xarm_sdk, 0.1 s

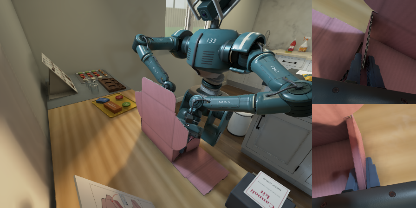R 442 17 22, 49 0 -87, -1 -100 0, 9. L 448 234 24, 58 16 -80, 25 -97 -1, 12. Base. Camera 780 526 481, -51 -71 -49, -82 57 1
right.set_servo_cartesian([442.2, 17.2, 21.9, -179.7, -29.5, -0.7])
right.set_gripper_position(70)
left.set_servo_cartesian([448.1, 234.4, 23.8, -179.3, -36.8, 14.3])
left.set_gripper_position(93)
base.move(0.0, 0.0, 0.0)

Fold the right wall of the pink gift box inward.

right.set_servo_cartesian([442.5, 18.9, 18.8, -179.2, -30.1, -0.7])
right.set_gripper_position(0)
left.set_servo_cartesian([448.7, 238.9, 57.0, -180.8, -37.4, 15.4])
left.set_gripper_position(96)
base.move(0.0, 0.1, 0.0)
